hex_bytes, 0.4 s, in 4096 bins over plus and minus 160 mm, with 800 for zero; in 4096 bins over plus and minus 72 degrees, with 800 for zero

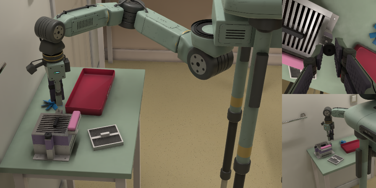R -274 824 1248, 0 100 0, -34 0 94, 20. Base. Camera 1690, 0 54 84, 100 0 0

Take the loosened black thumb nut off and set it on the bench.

7B68C77F67FC802CFAE08800800800
